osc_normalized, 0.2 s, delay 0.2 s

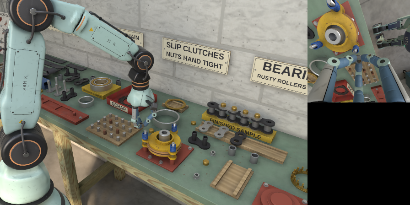R 328 -151 138, 0 0 -100, -61 80 0, 12, tips 0 -14 146, 12 7 146, -12 7 146. Base. Camera -337 -685 707, 71 51 -49, 59 -81 0

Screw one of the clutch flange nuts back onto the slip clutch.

[0.002, -0.001, -0.021, 0.000, -0.011, 0.028, 1.00, 0.000, 0.000, 0.000, 0.000, 0.000, 0.000, 0.000, 0.000, 0.000, 0.000, 0.000, 0.000]
